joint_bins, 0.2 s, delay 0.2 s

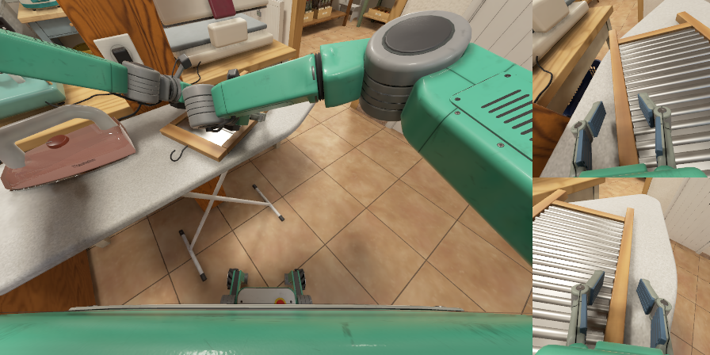R joints 96 -11 70 75 52 97 118, 597 41 153, 71 -41 -57, -50 -87 1, 50. L joints 114 34 41 95 27 13 92, 695 211 152, 71 -40 -57, -49 -87 0, 50. Torso joints 263. Base. Head 0 55. Camera 117 3 496, 57 0 -82, 0 -100 0

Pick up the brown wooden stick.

130 129 129 129 129 129 127 110 132 127 125 129 131 127 128 110 128 128 128 128 128 128
